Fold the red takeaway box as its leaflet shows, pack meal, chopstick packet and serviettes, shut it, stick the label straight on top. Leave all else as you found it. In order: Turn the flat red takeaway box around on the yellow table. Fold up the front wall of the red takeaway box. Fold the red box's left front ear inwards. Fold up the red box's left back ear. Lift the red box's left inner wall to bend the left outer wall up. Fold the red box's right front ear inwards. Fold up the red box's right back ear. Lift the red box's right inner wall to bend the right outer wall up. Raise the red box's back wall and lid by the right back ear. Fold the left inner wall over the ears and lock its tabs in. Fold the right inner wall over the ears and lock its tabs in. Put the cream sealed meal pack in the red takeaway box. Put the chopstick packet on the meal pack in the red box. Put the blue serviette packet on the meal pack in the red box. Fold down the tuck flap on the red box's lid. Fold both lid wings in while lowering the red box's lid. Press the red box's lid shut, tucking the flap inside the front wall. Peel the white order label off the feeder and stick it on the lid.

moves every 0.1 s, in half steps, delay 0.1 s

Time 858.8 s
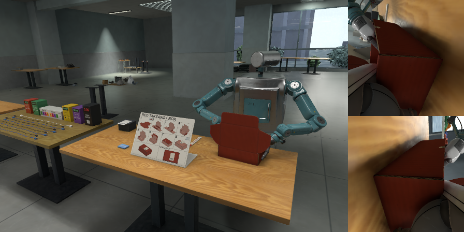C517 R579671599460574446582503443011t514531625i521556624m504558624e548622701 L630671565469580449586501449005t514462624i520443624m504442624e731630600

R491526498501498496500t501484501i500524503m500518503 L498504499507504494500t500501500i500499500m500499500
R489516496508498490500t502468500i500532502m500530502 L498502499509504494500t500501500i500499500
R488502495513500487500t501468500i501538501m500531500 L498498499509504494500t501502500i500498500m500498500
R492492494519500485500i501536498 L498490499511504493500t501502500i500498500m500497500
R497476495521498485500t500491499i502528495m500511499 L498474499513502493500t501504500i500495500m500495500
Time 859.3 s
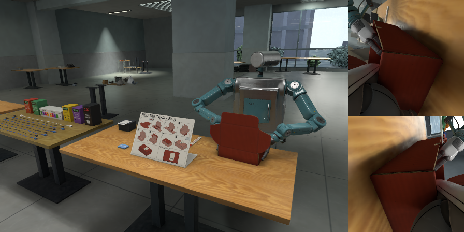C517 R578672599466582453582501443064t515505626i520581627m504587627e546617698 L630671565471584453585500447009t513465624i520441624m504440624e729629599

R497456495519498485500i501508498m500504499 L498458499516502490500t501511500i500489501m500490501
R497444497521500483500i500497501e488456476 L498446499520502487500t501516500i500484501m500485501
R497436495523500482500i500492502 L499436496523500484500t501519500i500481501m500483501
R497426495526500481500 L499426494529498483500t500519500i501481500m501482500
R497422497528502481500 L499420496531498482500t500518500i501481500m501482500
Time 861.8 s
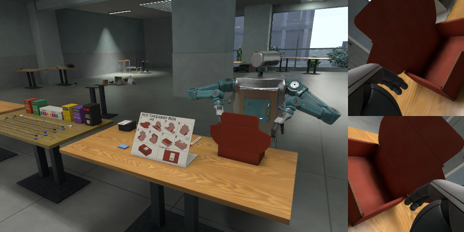C517 R577635623500600500487500401086t515496625i521598625m504597625e537595706 L660637579498600497580504559087t515505625i521403626m504403626e749615596

L507498503502492500500
hold
L500500500
L500500500500500500500
hold
hold
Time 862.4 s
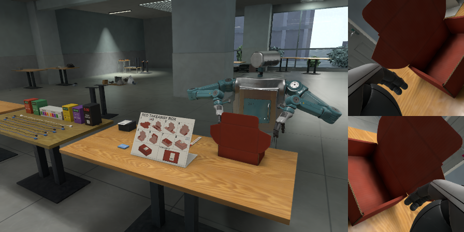C517 R577635624500600501486501401086t515496625i521598625m504597625e537595706 L662636579498600498575502566087t515505625i521403626m504403626e750614596

L500500502
R502500501 L502500501
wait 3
Rt500499500i500502500
Rt500491498i500510496m500506498
Rt500480493i500520491m500516494
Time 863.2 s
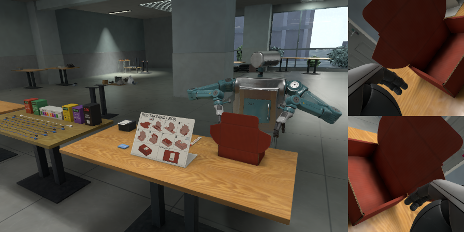C517 R578635624500600501486501401088t515495625i521599625m504598625e537595706 L662636579498600498575502566087t515505625i521403626m504403626e750614596

Rt501473486i500527485m500526488
Rt500477485i499519488m500525486
Rt500486488i500512490
Rm500508494
Rt500498497
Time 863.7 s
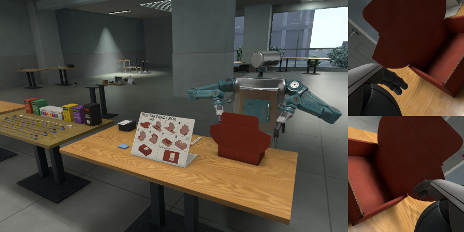C517 R578635624500600501486501401096t515464608i521628608m504628610e537595706 L662636579498600498575502566087t515505625i521403626m504403626e750614596

hold
R493500504500502500500i500501500
R478502509500506500500
R457506518500510500500
R433508528500512500500
R414510537500516500500
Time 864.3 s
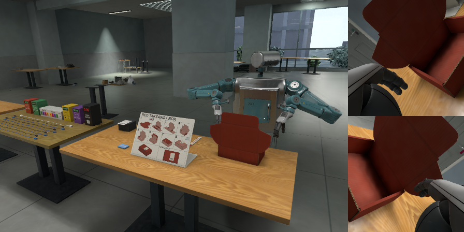C517 R573635626500600501482501402096t516463606i521630607m504630608e536594711 L662636579498600498575502566087t515505625i521403626m504403626e750614596

R407512541500518500500
R405512541500518502500
R405510541500518500500
R403510542500520500500
R403512542500520500500
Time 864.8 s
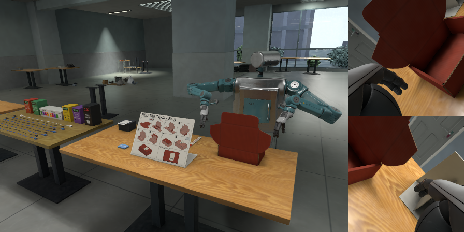C517 R549638636500600501467501405096t516463606i521630607m504630608e537588730 L662636579498600498575502566087t515505625i521403626m504403626e750614597

R405512541500518502500
R405510541500518502500
R405510541500520500500
R405512541500520500500
R405512541500518502500
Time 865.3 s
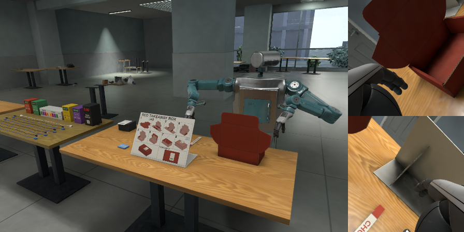C517 R524641647500600500451501413096t516463606i521630607m504630608e540582740 L662636579498600498575502566087t515505625i521403626m504403626e750614597

R407512541500518502500
R410514538500518500500
R418520536500516500500
R439534527500512502500
R463550517500508502500
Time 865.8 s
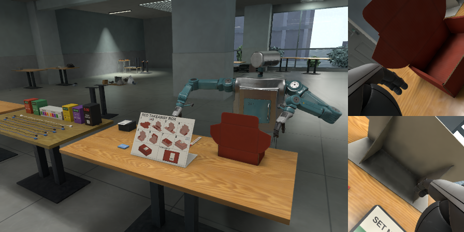C517 R500645657501600500438501422096t516463606i521630607m504630608e541581742 L662636579498600498575502566087t515505625i521403626m504403626e750614596

R483554508
R494544501
R500526500
hold
hold
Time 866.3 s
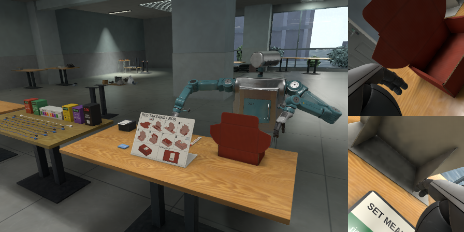C517 R494656660500600501435500424096t516463606i521630607m504630608e540584740 L662636579498600498575502566087t515505625i521403626m504403626e750614596

R500500500
hold
R500504502t500505505i500494505m500495505
R499512506
R501526512i500494505m500495505
R500538516t500503503i500495504m500494504
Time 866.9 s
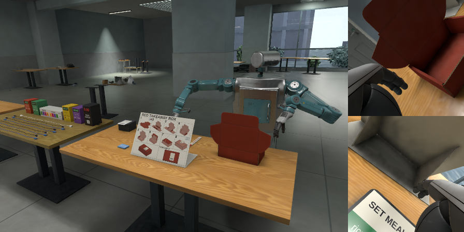C517 R495657660500600501435500424096t515467610i521626611m504627612e540584740 L662636579498600498575502566087t515505625i521403626m504403626e750614596

R501544514t500503502i500495504m500494504
R500544508t500503502i500495504m500494504
R500540502t500503502i500495504m500495504
R500536502t500503502i500494504m500495504
R500530500t500503502i500494504m500495504
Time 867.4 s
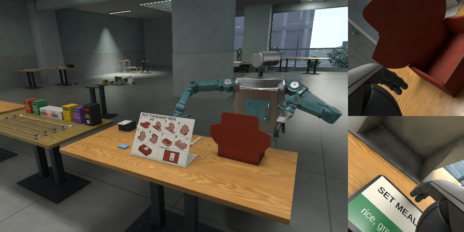C517 R495668663500600501435500424096t516472614i521618617m504618618e540587739 L662636579498600498575502566087t515505625i521403626m504403626e750614596

R500522500t500504502i500498501m500499500
R500514502t500504502
Rt500504502m500502498
Rt500504503
Rt500504502
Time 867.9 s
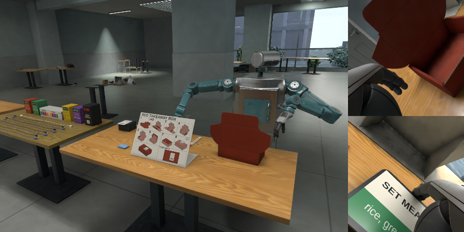C517 R495673663500600500435500424096t515478617i521616618m504616620e540589737 L662636579498600498575502566087t515505625i521403626m504403626e750614596

Rt500503502
Rt500502501
Rt500502501
hold
Rt500504502
hold
Rt500501500i500498501m500499500
R500498498t500504501i500495502m500498501
R500492498t500507502i500493503m500497501
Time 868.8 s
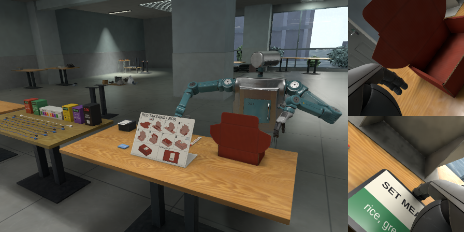C517 R495673663500600501435500424096t515483621i521616619m504616619e540589737 L662636579498600498575502566087t515505625i521403626m504403626e750614596

R500478500t500508502i500493503m500497501
R500462500
R500444500
R500422500
R501412498t500502501
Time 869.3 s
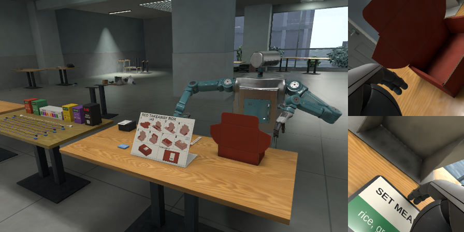C517 R495666663500600500435500424096t515490622i521609621m504613620e540586739 L662636579498600498575502566087t515505625i521403626m504403626e750614596

R505408495t500502501i500498501m500499501
R519420485t500495500i500500501m500498503
R541442474502498500500t500496500i500500501m500498503
R562468458t500498500i500499501m500496502
R576484449500498500500t500502501i500496502m500494502
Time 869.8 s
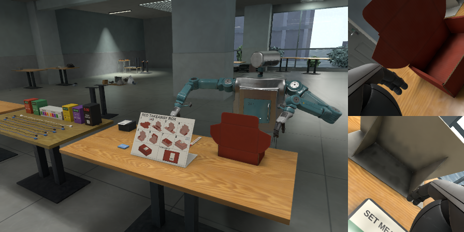C517 R499645660500600501436501424096t515489623i521608623m504612623e542579744 L662636579498600498575502566087t515505625i521403626m504403626e750614596

R585494443500496498500t500503501m500494502
R587494442
R587494442500498500500t500504501i500497501m500497501
R587494440500498500500t500506500i500497501m500495500
R588496440500496500500i500493500m500495500
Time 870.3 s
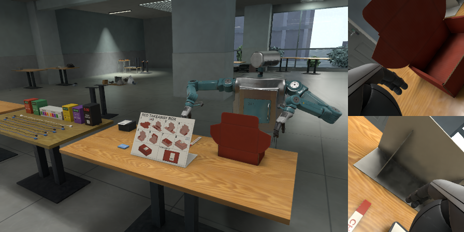C517 R521642646500600501437501422096t515492624i521604625m504604625e539585737 L662636579498600498575502566087t515505625i521403626m504403626e750614596

R587496442t500504500m500495500e488532439
R587496442500496498500t500505500i500496500m500495500e491532428
R587494442t500506500i500495500m500495500
R589496442500496500500i500494500m500495500
R587496442t500505500m500495500
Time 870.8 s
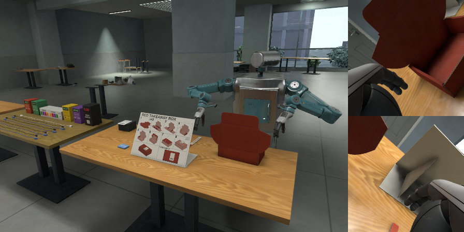C517 R544640630500600501439501420080t515501624i521595625m504596625e537594720 L662636579498600498575502566087t515505625i521403626m504403626e750614596

R587496442500498500500t500505500i500495500m500495500
R587494442500496500500t500505500i500495500m500495500
R587494442t500505500i500495500m500495500e524522404
R587494442t500504500i500495500m500495500e531516404
R587496442500498500500t500504500i500495500m500495500e539514404
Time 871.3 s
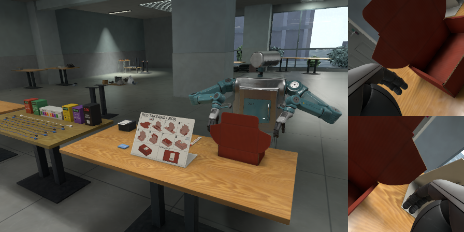C517 R567639615500600501442501419064t515508624i521586625m504589625e541603694 L662636579498600498575502566087t515505625i521403626m504403626e750614596

R587496442500496500500t500504500i500495500m500495500
R585494443500496500500t500504500i500495500m500495500
R587496442t500504500i500495500m500495500
R587496442500496498500t500504500i500495500m500495500
R586498445t500504500i500495500m500495500e561496428
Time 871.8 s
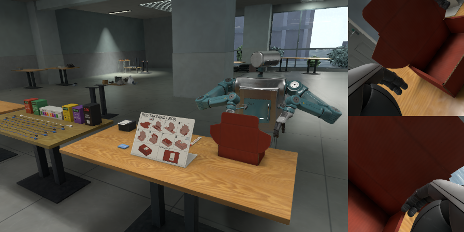C517 R590638599500600501443501418051t515514624i521579625m505581625e554607670 L662636579498600498575502566087t515505625i521403626m504403626e750614597

R570510450498498500500t500504500i500495500m500495500
R548530458t500504500i500495500m500495500
R526554469t500504500i500495500m499495500
R506572482t500504500i500495500m499495500
R498580492t500504500i500495500m500495500
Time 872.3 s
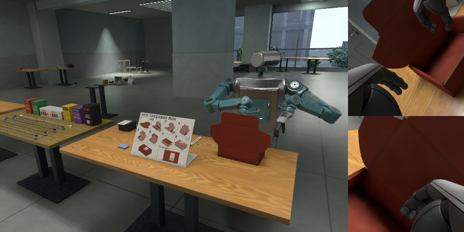C517 R606643587500600501445501417037t515519624i521571625m504573625e567609657 L662636579498600498575502566087t515505625i521403626m504403626e750614597

R498580499t500504500i500495500m500495500
R500578500t500504500i500495500m500495500e503528514
R498576500500498500500t500504500i500495500m500495500
R498566500t500505500i500495500m500495500
R500552502t500505500i500495500m500495500
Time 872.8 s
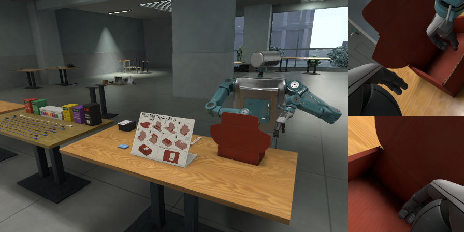C517 R606664586500600501445501416024t516525624i521563625m504565625e569617660 L662636579498600498575502566087t515505625i521403626m504403626e750614596

R500534502t500505500i500495500m500495500
R500520500t500505500i500495500m500495500
R500510500t499505500i500494500m500495500
Rt499505500i500494500m500495500
Rt500505500i500495500m500494500
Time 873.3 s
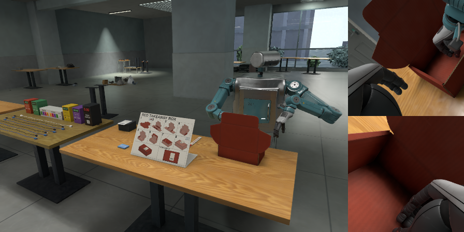C517 R605672586500600501445500416009t515533625i521556626m504557626e570621662 L662636579498600498575502566087t515505625i521403626m504403626e750614596

Rt500505500m500495500
Rt500505500
R500498500t500497499i500509499m500508499
R500488500t500489500i500514500m500512500
R500468500t500482499i500519499m500516500
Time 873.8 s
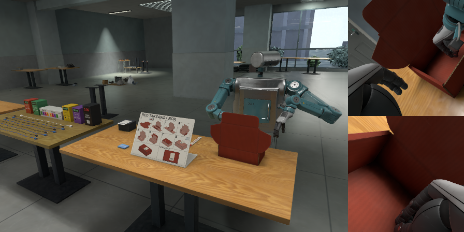C517 R606672586500600501445501416000t515538625i521552626m504553625e570621662 L662636579498600498575502566087t515505625i521403626m504403626e750614596

R500448502t500482500i500519500m500517500
R499430504t500482500i500519500m500518500e485468489
R500418510t500483500i500518500m500520500e483462490
R496412517t500482500i500518500m500520500e480464494
R490414527t500482500i500517500m500519500e475468500
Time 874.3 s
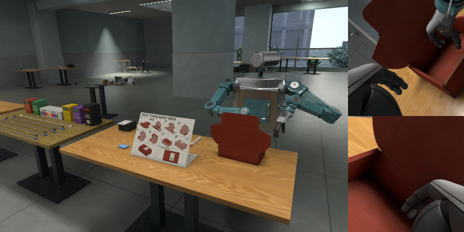C517 R606658587500600501445501416054t515512624i521582626m504581625e567615660 L662636579498600498575502566087t515505625i521403626m504403626e750614596

R476432539t501485500i500516499m500518500e464474515
R454456550502498500500t500483496i500516496m500517497
R438476560t500483493i500516493m500517494
R428490569500498500500t500483491i500517490m500513493
R425496571500496500500t499484489i500514490m500516489
